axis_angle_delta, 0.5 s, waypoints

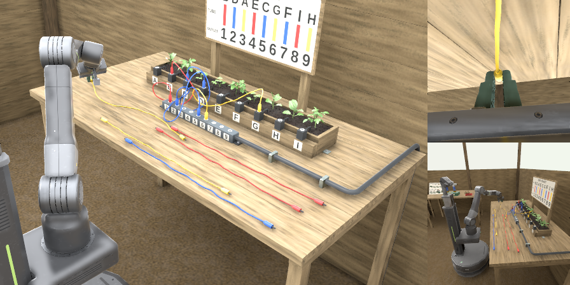R 531 545 46, 28 61 -74, -94 34 -8, 10. Base. Camera -504 -1163 866, 63 59 -50, 70 -71 4

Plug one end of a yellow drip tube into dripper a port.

position: 5.1 -3.9 9.1; rotation: -0.64 -0.41 0.65 35.3; gripper: 0.0
base: 0.0 0.0 0.0
